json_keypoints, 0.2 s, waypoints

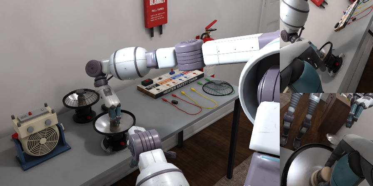R 789 53 898, 0 0 -100, -91 42 0, 22, tips 22 28 153, 23 87 155, 9 54 93. L 536 208 928, 42 -1 -91, -64 71 -31, 46, tips 22 -12 153, 21 -103 155, 9 -54 93. Base. Camera -63 813 1632, 59 -66 -47, -76 -64 -6
{"right": {"points": [788.5, 52.8, 1018.0, 807.8, 44.0, 898.1, 769.8, 61.8, 898.0], "thumb": [21.6, 28.3, 153.1], "index": [22.8, 86.9, 154.8], "middle": [8.8, 54.4, 92.6]}, "left": {"points": [485.9, 209.2, 1037.0, 515.3, 231.4, 918.1, 557.6, 184.8, 938.3], "thumb": [21.6, -12.3, 153.2], "index": [21.5, -103.2, 154.5], "middle": [8.8, -54.4, 92.8]}, "base": [0.0, 0.0, 0.000]}

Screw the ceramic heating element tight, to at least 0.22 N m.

{"right": {"points": [788.8, 52.0, 1018.1, 806.3, 41.9, 898.2, 771.9, 62.2, 898.1], "thumb": [21.6, 27.2, 153.1], "index": [22.8, 81.9, 154.8], "middle": [8.8, 54.5, 92.8]}, "left": {"points": [485.9, 209.1, 1037.2, 515.2, 231.3, 918.2, 557.7, 184.5, 938.5], "thumb": [21.6, -11.6, 153.2], "index": [21.0, -103.1, 154.5], "middle": [8.8, -54.5, 93.0]}, "base": [-0.3, 0.6, 0.000]}
